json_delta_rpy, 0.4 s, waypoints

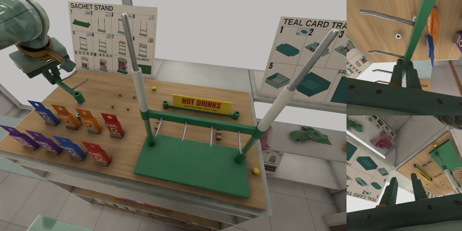R 444 -405 372, 27 31 -91, -84 53 -7, 30. L 475 468 172, 19 38 -90, -91 41 -2, 9. Base. Head 12 50. Camera 155 16 475, 63 13 -77, 21 -98 0

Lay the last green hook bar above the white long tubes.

{"right": {"position": {"x": -0.6, "y": -0.3, "z": 0.1}, "rotation": {"roll": 0.0, "pitch": -0.2, "yaw": 0.0}}, "left": {"position": {"x": 6.5, "y": -62.2, "z": 31.4}, "rotation": {"roll": 0.6, "pitch": 0.0, "yaw": -32.8}, "grip": 0.00}, "base": {"forward": 0.2, "left": -0.3, "turn_left": 0.0}, "head": {"pan": -0.5, "tilt": -0.1}}
